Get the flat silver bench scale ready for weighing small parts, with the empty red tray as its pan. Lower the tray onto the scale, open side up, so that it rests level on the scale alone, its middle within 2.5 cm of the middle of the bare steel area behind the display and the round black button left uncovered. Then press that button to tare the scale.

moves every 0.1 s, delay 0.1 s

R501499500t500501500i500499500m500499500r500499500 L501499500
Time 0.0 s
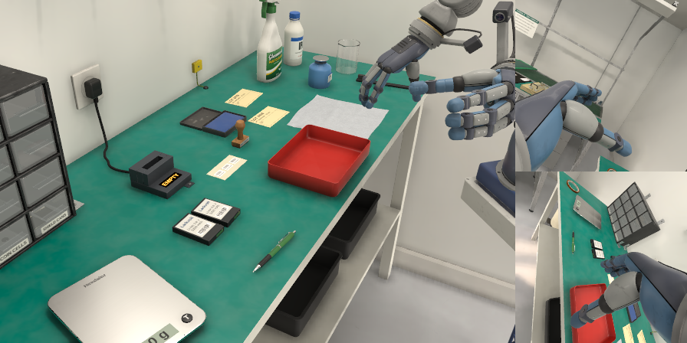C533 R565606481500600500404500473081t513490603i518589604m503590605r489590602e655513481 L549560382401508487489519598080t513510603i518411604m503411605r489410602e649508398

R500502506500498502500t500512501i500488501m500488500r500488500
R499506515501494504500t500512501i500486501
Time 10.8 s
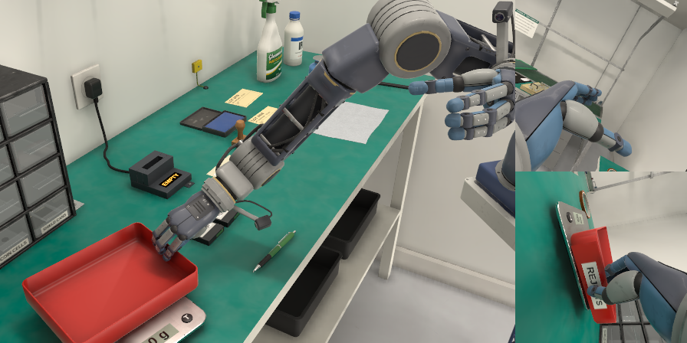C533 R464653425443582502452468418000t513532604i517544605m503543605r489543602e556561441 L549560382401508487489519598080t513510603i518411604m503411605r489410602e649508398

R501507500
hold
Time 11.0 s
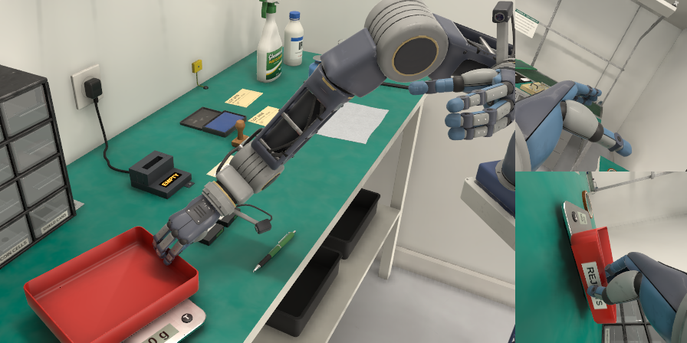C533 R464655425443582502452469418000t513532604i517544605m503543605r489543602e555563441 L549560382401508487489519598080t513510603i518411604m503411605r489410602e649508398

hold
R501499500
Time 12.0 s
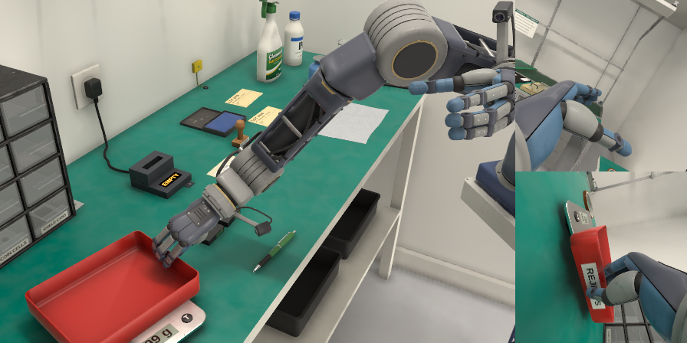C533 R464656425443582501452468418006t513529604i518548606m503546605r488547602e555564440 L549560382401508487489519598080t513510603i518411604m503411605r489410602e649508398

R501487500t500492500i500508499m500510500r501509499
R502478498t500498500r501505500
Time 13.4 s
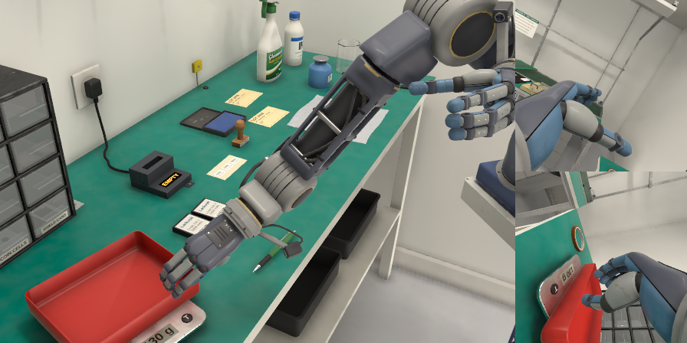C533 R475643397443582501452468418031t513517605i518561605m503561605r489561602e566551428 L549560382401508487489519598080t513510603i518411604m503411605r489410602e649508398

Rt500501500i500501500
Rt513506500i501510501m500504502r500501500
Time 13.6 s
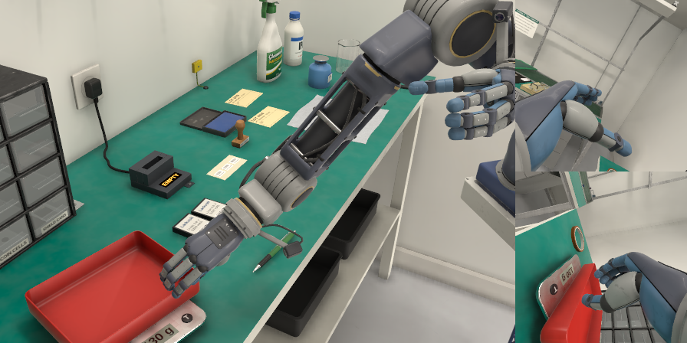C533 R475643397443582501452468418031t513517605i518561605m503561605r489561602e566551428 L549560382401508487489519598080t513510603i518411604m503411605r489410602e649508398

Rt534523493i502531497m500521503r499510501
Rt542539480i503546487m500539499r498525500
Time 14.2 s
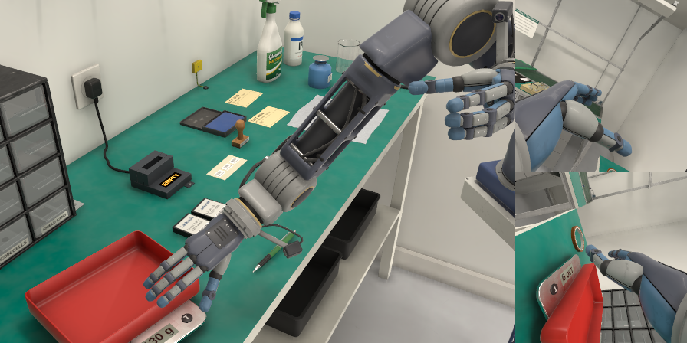C533 R475643397443582501452468418032t560570574i522614588m503616597r486608594e566551428 L549560382401508487489519598080t513510603i518411604m503411605r489410602e649508398

R501499500t495501501i497495505m500499500r500499501
Rt496488509i492469520m499464514r501480512
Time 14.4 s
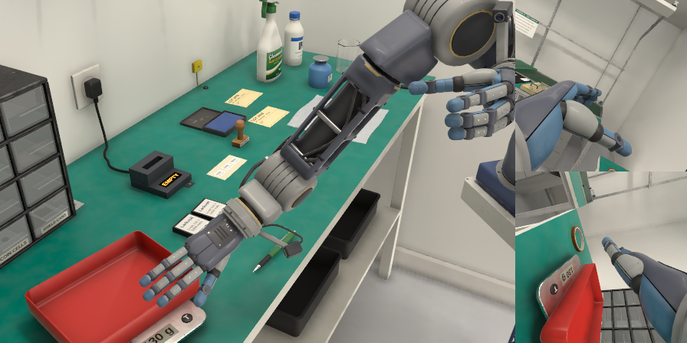C533 R475643397443582501452468418023t551585563i522618584m504623591r485619585e566551428 L549560382401508487489519598080t513510603i518411604m503411605r489410602e649508398

Rt489476511i492440523m500426501r503438510
Rt480466506i496436512m502424470r505422479
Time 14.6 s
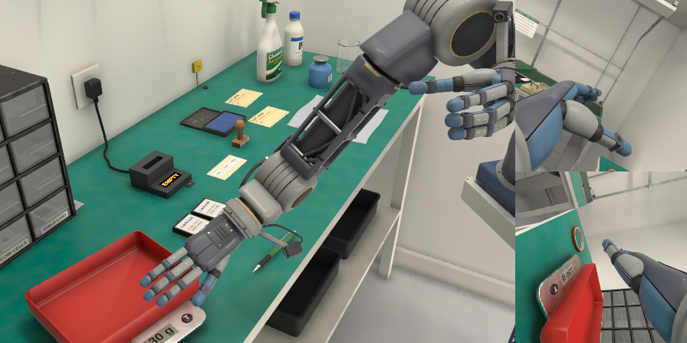C533 R475643397443582501452468418016t549582568i518608593m503613598r486612591e566551428 L549560382401508487489519598080t513510603i518411604m503411605r489410602e649508398

Rt473464495i500453500m502454461r505443458
Rt482476495m502486475r503479462
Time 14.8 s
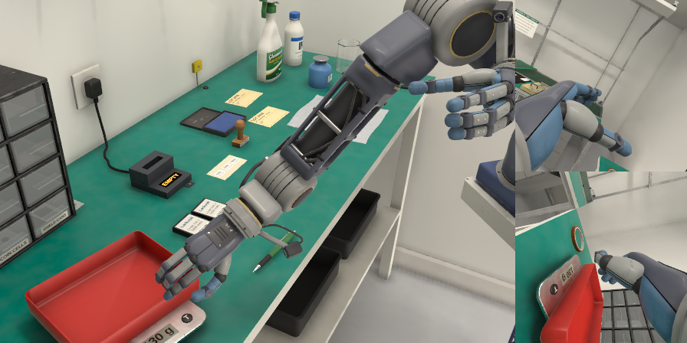C533 R475643397443582501452468418000t538563574i513563608m503550592r489555594e566551428 L549560382401508487489519598080t513510603i518411604m503411605r489410602e649508398

Rt489486497
Rt497497498m500499495r500500494
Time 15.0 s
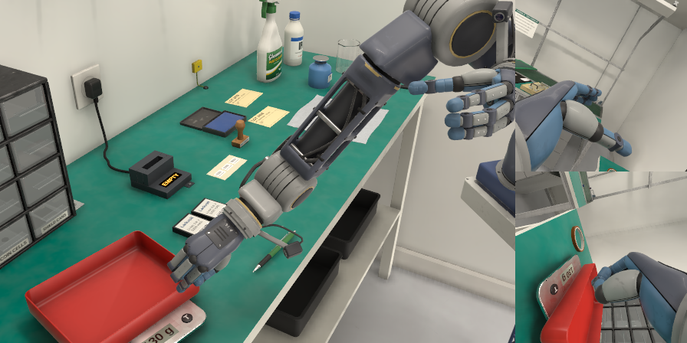C533 R475643397443582501452468418000t523543570i514543605m505537568r491534561e566551428 L549560382401508487489519598080t513510603i518411604m503411605r489410602e649508398

R501501501t497497498r500500498
R501510501m500500497
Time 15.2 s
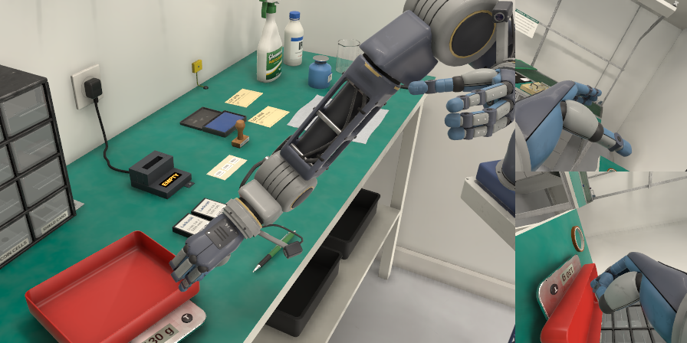C533 R475643397443582501452468418000t519539569i514541605m505536566r492534556e566551428 L549560382401508487489519598080t513510603i518411604m503411605r489410602e649508398

R501520501
R501526501
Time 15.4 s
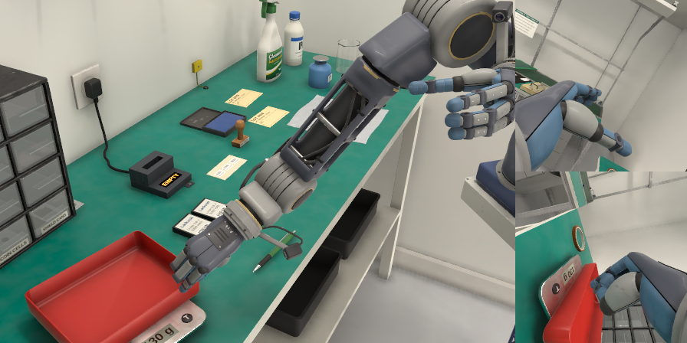C533 R475645397443582501452468418000t518538568i514541604m505536563r492534556e565553427 L549560382401508487489519598080t513510603i518411604m503411605r489410602e649508398

R501527501
R502521501
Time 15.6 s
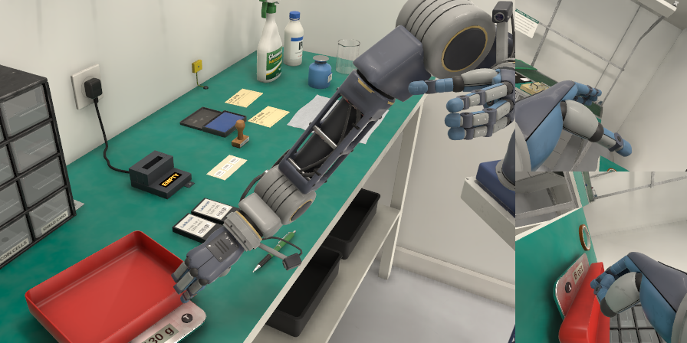C533 R475651397443582501452468418000t517537568i514541604m505536563r492534556e563557426 L549560382401508487489519598080t513510603i518411604m503411605r489410602e649508398

R502513501
R501509500
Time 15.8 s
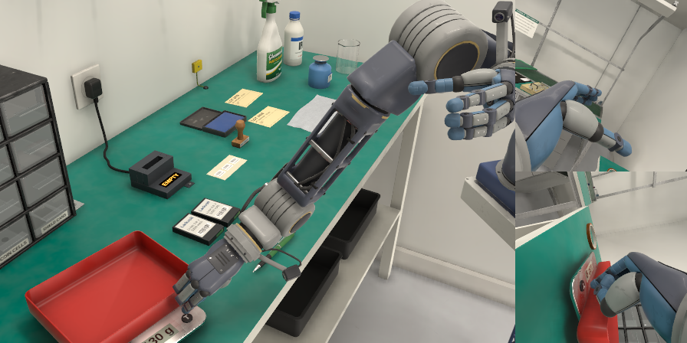C533 R475656397443582501452468418000t517537568i514541604m505536563r492534556e562560425 L549560382401508487489519598080t513510603i518411604m503411605r489410602e649508398

R501507500
R501504500i500502501
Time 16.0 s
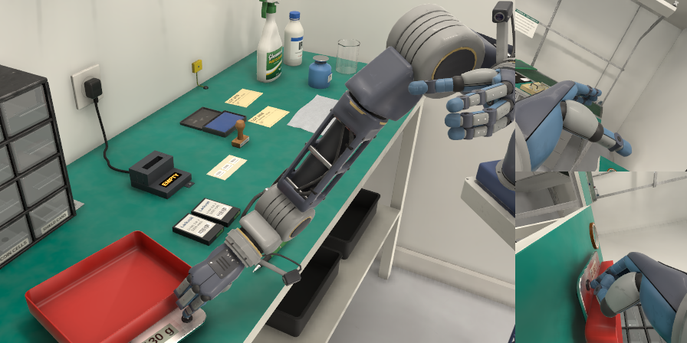C533 R475658397443582501452468418000t517537568i514541604m505536563r492534556e561562425 L549560382401508487489519598080t513510603i518411604m503411605r489410602e649508398

hold
Ri500501500
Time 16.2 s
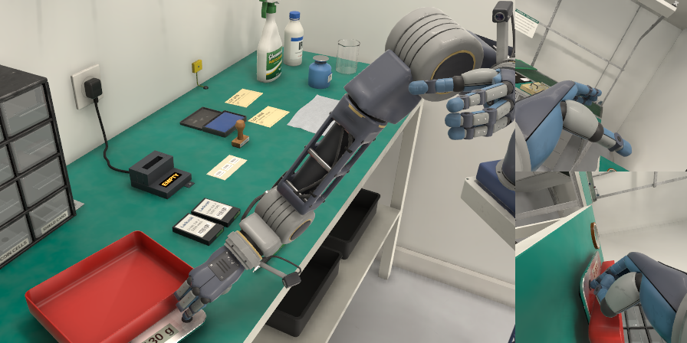C533 R475659397443582501452468418000t517537568i514540604m505536563r492534556e561563425 L549560382401508487489519598080t513510603i518411604m503411605r489410602e649508398

Ri500499500
R501500500i500498499
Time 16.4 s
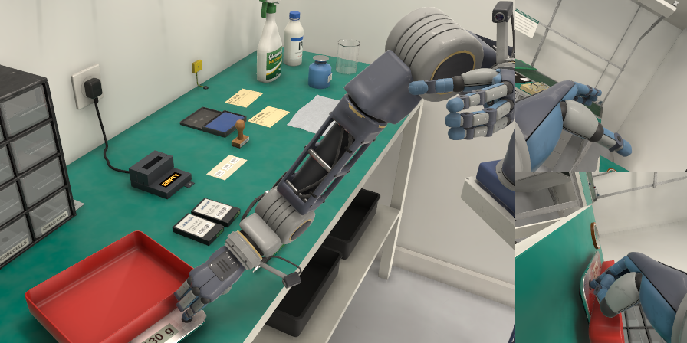C533 R475659397443582501452468418000t517537568i514541605m505536563r492534556e561563425 L549560382401508487489519598080t513510603i518411604m503411605r489410602e649508398

R501492500i500501500
R502481500i500499500
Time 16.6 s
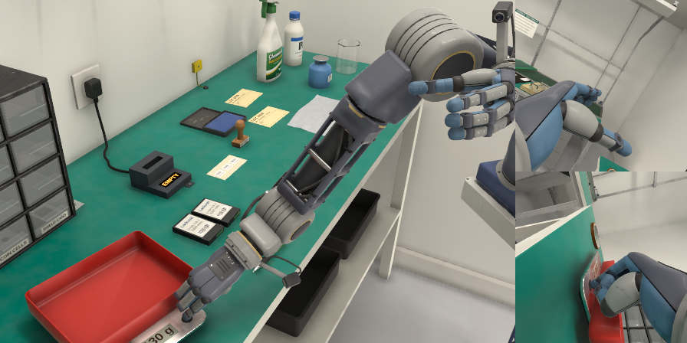C533 R475659397443582501452468418000t517537568i514541605m505536563r492534556e561563425 L549560382401508487489519598080t513510603i518411604m503411605r489410602e648508398

R505471500
R510466499e511471513
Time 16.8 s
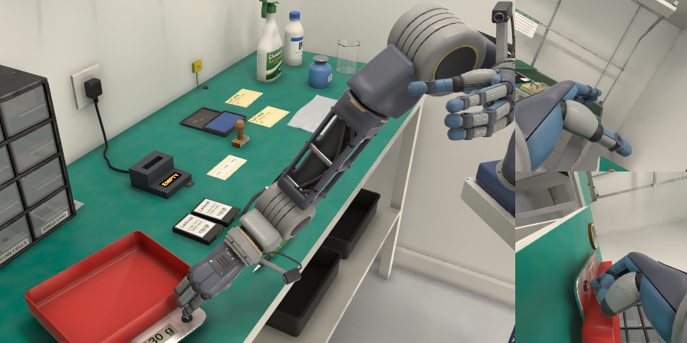C533 R475656397443582501452468418000t517537568i514541605m505536563r492534556e562560425 L549560382401508487489519598080t513510603i518411604m503411605r489410602e649508398

R516467497
R522470496
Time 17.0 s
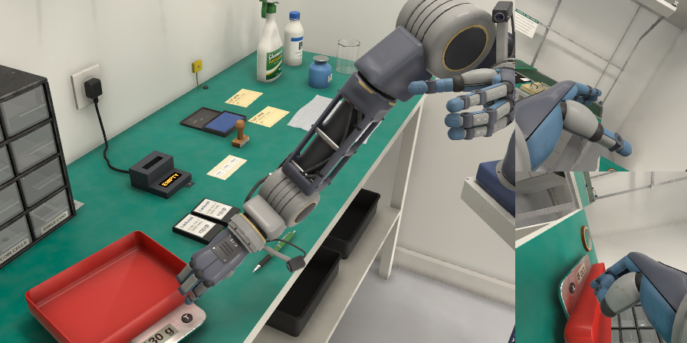C533 R477648397443582501452468418000t517537568i514540605m505536563r492534556e564554428 L549560382401508487489519598080t513510603i518411604m503411605r489410602e649508398

R526473494500499500500
R528475495e520474505
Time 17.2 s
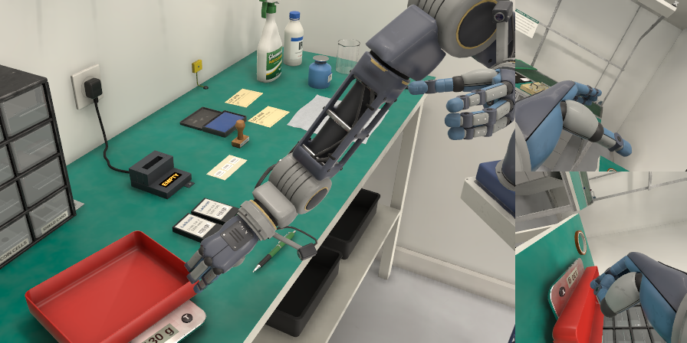C533 R482642396443582501452468418000t517537568i514540605m505536563r492534556e569547428 L549560382401508487489519598080t513510603i518411604m503411605r489410602e649508398

R528476495e520474508
R528476495e521476505
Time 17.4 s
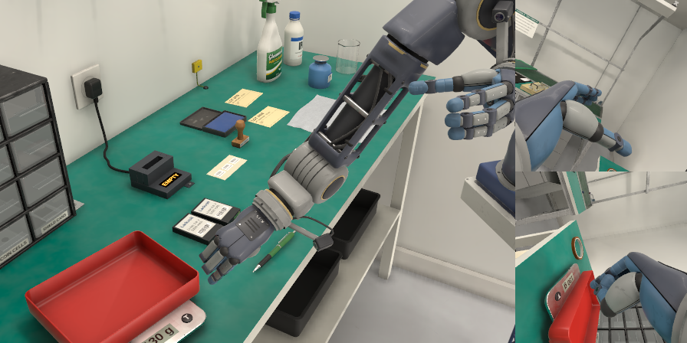C533 R488637395443582501453468418000t517537568i514540605m505536563r492534556e573541429 L549560382401508487489519598080t513510603i518411604m503411605r489410602e649508398

R527478495
R525480495
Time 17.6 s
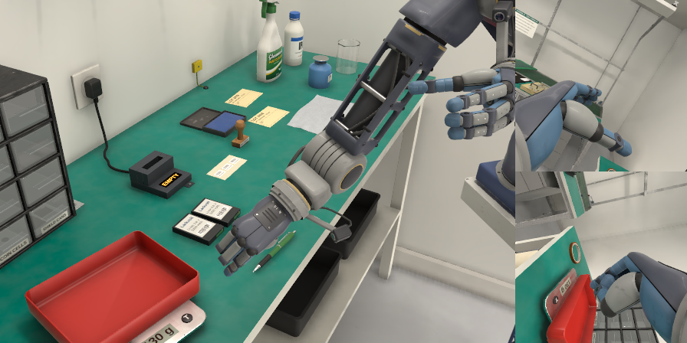C533 R494632394443582501453468418000t517537568i514540605m505536563r492534556e578536430 L549560382401508487489519598080t513510603i518411604m503411605r489410602e649508398

R519484496e516486506
R513489498e510491506
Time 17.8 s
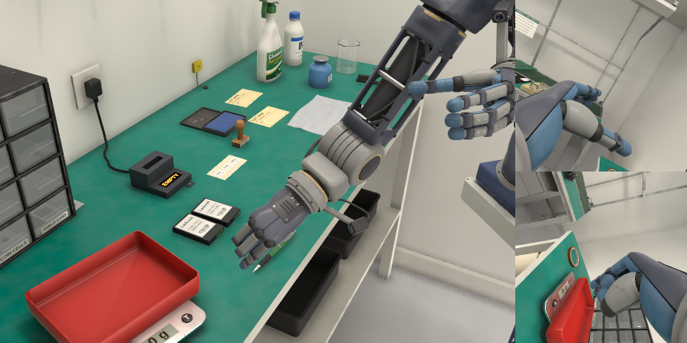C533 R499627393443582501453468418000t517537568i514540605m505536563r492534556e583531431 L549560382401508487489519598080t513510603i518411604m503411605r489410602e649508398

R506494500
hold
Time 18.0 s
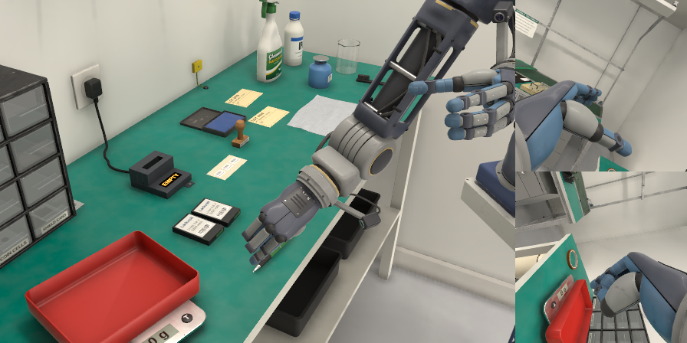C533 R502625392443582501453468418000t517537568i514540605m505536563r492534556e585529432 L549560382401508487489519598080t513510603i518411604m503411605r489410602e649508398

R501499500
hold
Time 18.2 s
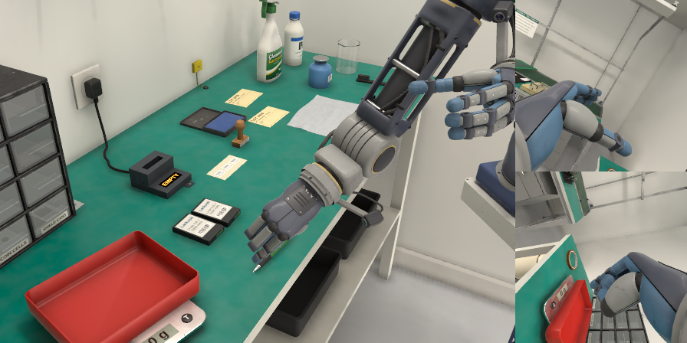C533 R502625392443582501453468418000t517537568i514540605m505536563r492534556e586529432 L549560382401508487489519598080t513510603i518411604m503411605r489410602e649508398

hold
hold
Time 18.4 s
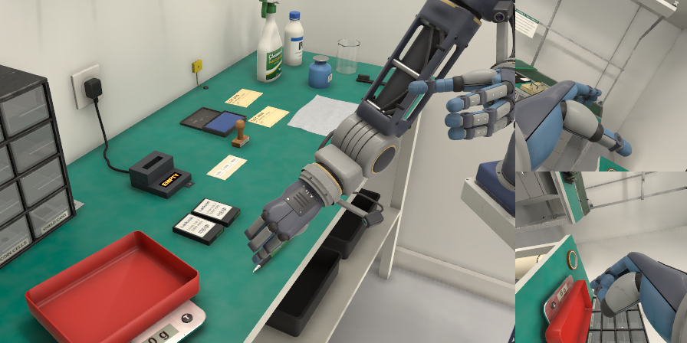C533 R502625392443582501453468418000t517537568i514540605m505536563r492534556e586529432 L549560382401508487489519598080t513510603i518411604m503411605r489410602e649508398

hold
hold
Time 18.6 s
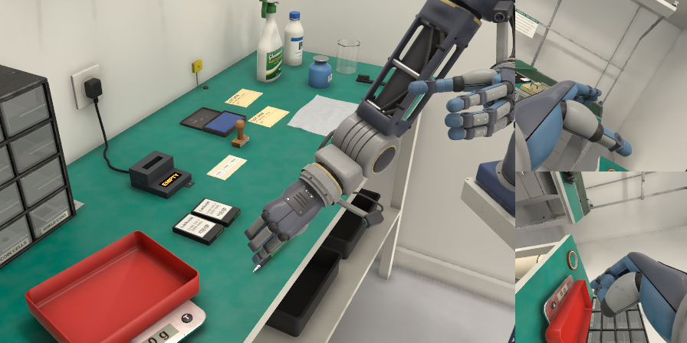C533 R502625392443582501453468418000t517537568i514540605m505536563r492534556e586529432 L549560382401508487489519598080t513510603i518411604m503411605r489410602e649508398

hold
hold
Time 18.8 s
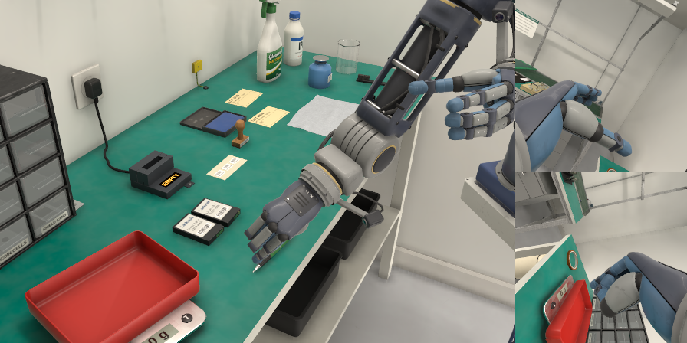C533 R502625392443582501453468418000t517537568i514540605m505536563r492534556e586529432 L549560382401508487489519598080t513510603i518411604m503411605r489410602e649508398

done
